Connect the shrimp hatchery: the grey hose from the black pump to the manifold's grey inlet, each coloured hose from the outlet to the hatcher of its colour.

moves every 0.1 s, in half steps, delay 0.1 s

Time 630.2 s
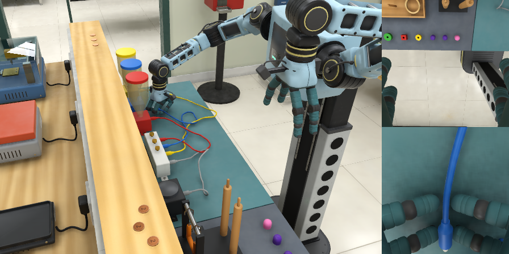C535 R468725602499600500438499422007t519488609i519512609m481514609r481486609e529647643 L556609423500600500468500595112t519566631i519434631m481434631r481566631e629569441

Rt500505500i500495500
Rt500505500i500495500
Rt500503500i500498500
Rt500506495i500490493m500490493r500510493
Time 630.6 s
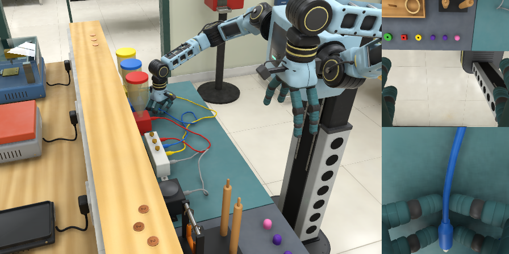C535 R468725602499600499438499422002t519492609i519510609m481515609r481485609e529647643 L556609423500600500468500595112t519566631i519434631m481434631r481566631e629569441

Rt500512489i500482483m500481484r500519484
Rt500515484i500477475m500477477r500523477
Rt500515485i500477476m500478479
Rt500515486i500478477r500521479
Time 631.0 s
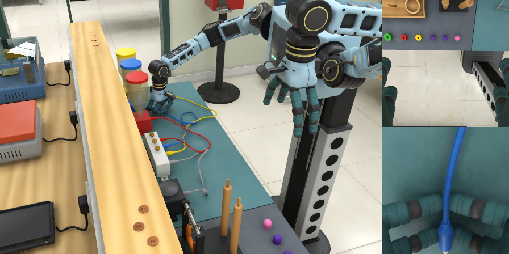C535 R468725602500600499437499422001t519492608i519509608m481512607r481488607e529647643 L556609423500600500468500595112t519566631i519434631m481434631r481566631e629569441

R501500502501498502500i500478478m500479480
R502498503501494502500
R504492505501486502500
R507482510501474502500
R508474514502460503500
